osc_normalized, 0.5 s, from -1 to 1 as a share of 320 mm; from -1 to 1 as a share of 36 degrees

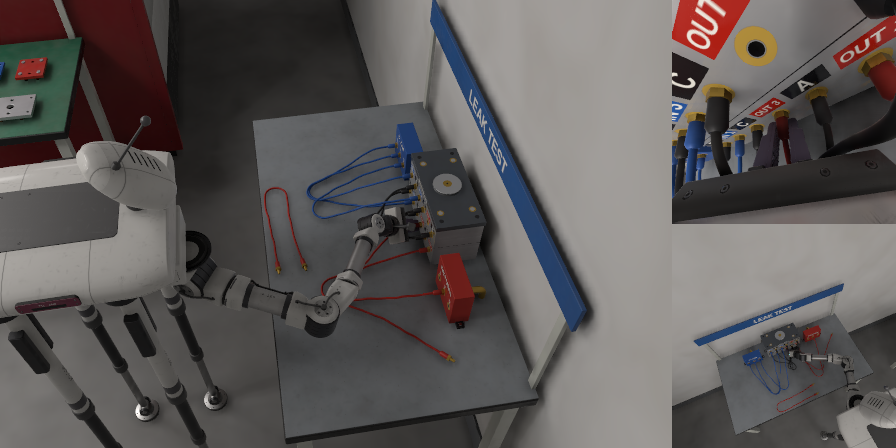R 927 230 43, 74 35 -57, -1 -84 -54, 14. Base. Camera 479 -1034 1621, 9 64 -76, 99 -17 -2

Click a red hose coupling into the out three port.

[0.001, -0.001, 0.000, -0.003, 0.004, -0.001, 0.47, 0.000, 0.000, 0.000]
